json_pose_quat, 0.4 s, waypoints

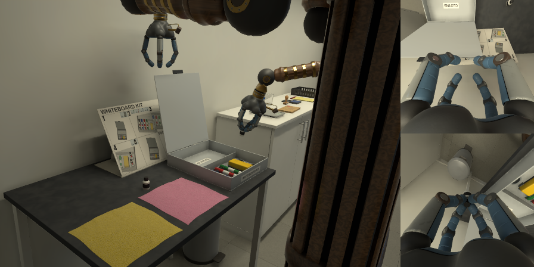R 483 -543 144, 31 0 -95, 29 95 10, 12, tips 0 -16 178, 16 0 178, 0 16 178, -16 0 178. L 757 -197 453, 0 -1 -100, -67 74 0, 50, tips 0 34 179, 35 0 179, 0 -35 179, -35 0 179. Base. Camera -204 799 560, 56 -77 -30, -80 -60 6
{"right": {"position": [0.483, -0.543, 0.144], "rotation": [0.157, 0.154, 0.975, 0.027], "gripper": 0.012, "thumb": [0.000, -0.016, 0.178], "index": [0.016, 0.000, 0.178], "middle": [0.000, 0.016, 0.178], "ring": [-0.016, 0.000, 0.178]}, "left": {"position": [0.757, -0.197, 0.453], "rotation": [0.001, 0.362, -0.932, 0.003], "gripper": 0.050, "thumb": [0.000, 0.034, 0.179], "index": [0.035, 0.000, 0.179], "middle": [0.000, -0.035, 0.179], "ring": [-0.035, 0.000, 0.179]}, "base": [0.000, 0.000, 0.000]}

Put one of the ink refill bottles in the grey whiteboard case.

{"right": {"position": [0.416, -0.492, 0.142], "rotation": [0.183, 0.290, 0.939, 0.027], "gripper": 0.000, "thumb": [0.000, -0.008, 0.174], "index": [0.005, -0.001, 0.172], "middle": [-0.001, 0.008, 0.173], "ring": [-0.007, -0.001, 0.173]}, "left": {"position": [0.757, -0.196, 0.453], "rotation": [0.000, 0.362, -0.932, 0.003], "gripper": 0.049, "thumb": [0.000, 0.035, 0.179]}}
